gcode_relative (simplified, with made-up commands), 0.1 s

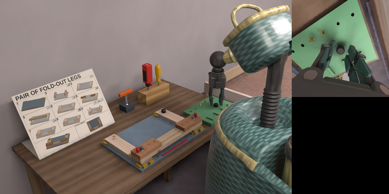R 676 -405 57, 1 0 -100, -56 -83 0, 36. Camera -418 644 862, 77 -44 -46, -52 -85 -5

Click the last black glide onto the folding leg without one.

G91 G1 X0.0 Y-0.1 Z-3.3
